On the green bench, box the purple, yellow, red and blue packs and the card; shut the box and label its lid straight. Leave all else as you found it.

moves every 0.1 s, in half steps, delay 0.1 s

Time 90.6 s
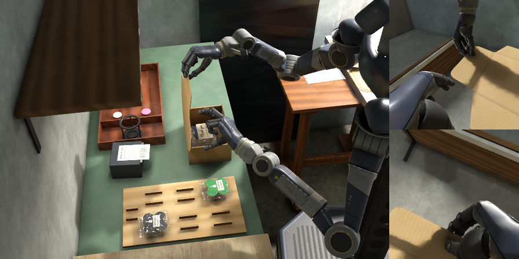C543 R486732572437566459434427484000t516540624i524557626m506552625r491540565l479539559e587769624 L497748519412535532507577436096t515513623i524394624m506394625r490460566l479461560e593773430

R538530503507490531500t500510496r500500497l501500497
R532538500507490529500i498490496m500492496r500500497
R526544500507492529500t499507498l500500498e564534487
R520550500509492530500r500500497l500500498e560532481
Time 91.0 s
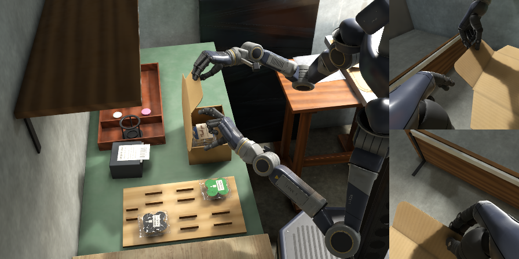C543 R492736572427553457451415478000t517542622i523556625m507552625r491540562l480539556e598776622 L498748519412535532507577436096t515513623i524394624m506394625r490460566l479461560e593773430

R513550499509492530500e546536463
R511546500507494529500t499510497i499494498m498493497r499500497l500501498e533540442
R507544499507494529500e521538433
R503542499507494529500e512528440
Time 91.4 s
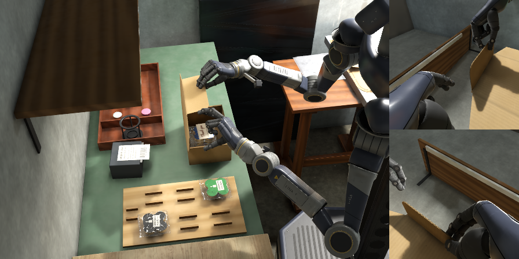C543 R495746573418536457475408470000t516539624i523554625m506552625r490540558l479540553e610787610 L497748519412535532507577436096t515513623i524394624m506394625r490460566l479461560e593773430

R498536499507496525500t499512495i499495498r500501499l500501498
R496530498506498518500
R496520498503498508500
Ri500496498m501493497r500501499l500501499
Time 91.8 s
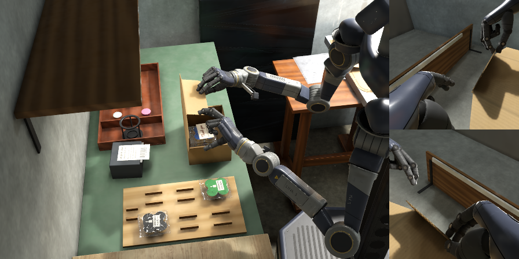C543 R495751573414525456489406467001t516538624i523554625m505553625r490541557l478541551e611789604 L497748519412535532507577436096t515513623i524394624m506394625r490460566l479461560e593773430

hold
hold
Rt498513495r500502499
R498506499
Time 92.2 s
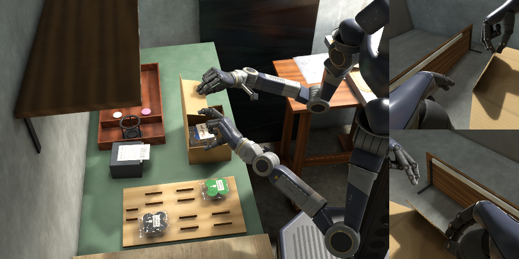C543 R494751573414525456490406467001t516539624i524555625m507554626r490541556l478542551e611789603 L497748519412535532507577436096t515513623i524394624m506394625r490460566l479461560e593773430

Rt498510497i499496499m499493497
R501506498t499504499i500498500m499497499r500499500
Rt500499500i500501500m500501500
R503506499t500498500i500502500m500502500
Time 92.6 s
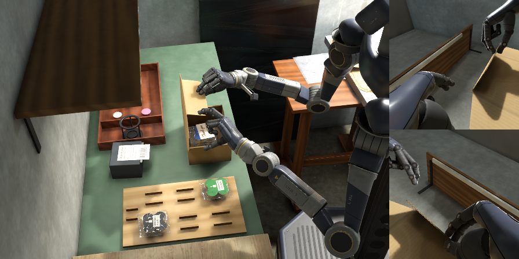C543 R495752573414525456490406467003t516537624i524556625m507555626r490542556l478542551e611789603 L497748519412535532507577436096t515513623i524394624m506394625r490460566l479461560e593773430

R504504500t500497500i500503500m501504500
R511504500t500496500i500504500m500504500
R517504501t499489500i500512500m500514499r500500503l500499501
R526506500t499482500i500522499m499519499r500499503l501498505
